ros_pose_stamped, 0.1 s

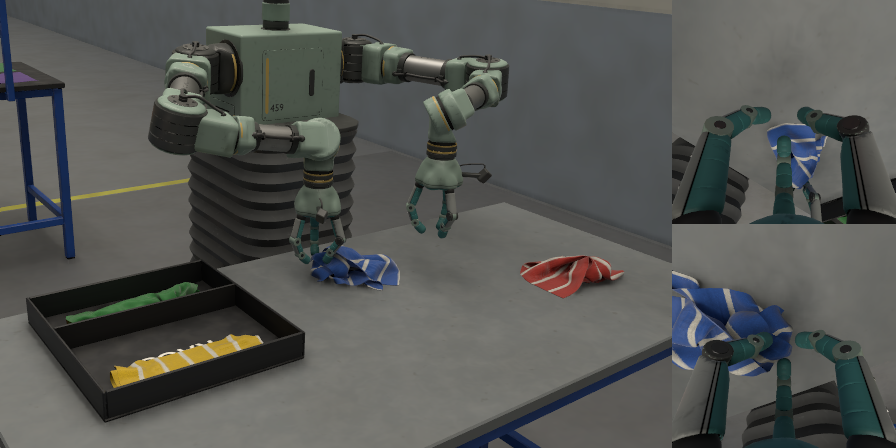R 411 -133 46, 0 0 -100, -86 -51 0, 30, tips 0 -23 147, 20 11 146, -20 12 146. L 526 83 104, 0 0 -100, 99 -15 0, 35, tips 0 26 147, 22 -13 147, -22 -13 147. Base. Camera 1636 -984 655, -76 56 -34, 58 81 4
right_pose: {position: {x: 0.4113, y: -0.1325, z: 0.0462}, orientation: {x: -0.870, y: 0.493, z: 0.000, w: 0.002}}
right_gripper: {position: 0.0303}
right_thumb: {thumb_x: 0.0000, thumb_y: -0.0233, thumb_z: 0.1468}
right_index: {index_x: 0.0200, index_y: 0.0115, index_z: 0.1465}
right_middle: {middle_x: -0.0200, middle_y: 0.0116, middle_z: 0.1464}
left_pose: {position: {x: 0.5260, y: 0.0828, z: 0.1040}, orientation: {x: 0.758, y: 0.653, z: 0.000, w: 0.002}}
left_gripper: {position: 0.0352}
left_thumb: {thumb_x: 0.0000, thumb_y: 0.0257, thumb_z: 0.1467}
left_index: {index_x: 0.0217, index_y: -0.0127, index_z: 0.1466}
left_middle: {middle_x: -0.0225, middle_y: -0.0128, middle_z: 0.1468}
base: {forward: 0.0000, left: 0.0000, turn_left: 0.000}

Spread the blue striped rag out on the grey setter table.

right_pose: {position: {x: 0.4049, y: -0.1454, z: 0.0639}, orientation: {x: -0.857, y: 0.516, z: 0.000, w: 0.002}}
right_gripper: {position: 0.0344}
right_thumb: {thumb_x: 0.0000, thumb_y: -0.0251, thumb_z: 0.1468}
right_index: {index_x: 0.0221, index_y: 0.0124, index_z: 0.1465}
right_middle: {middle_x: -0.0221, middle_y: 0.0123, middle_z: 0.1464}
left_pose: {position: {x: 0.5289, y: 0.0495, z: 0.0977}, orientation: {x: 0.731, y: 0.682, z: 0.000, w: 0.002}}
left_gripper: {position: 0.0351}
left_index: {index_x: 0.0216, index_y: -0.0127, index_z: 0.1467}
left_middle: {middle_x: -0.0224, middle_y: -0.0127, middle_z: 0.1468}
base: {forward: 0.0001, left: 0.0002, turn_left: 0.000}
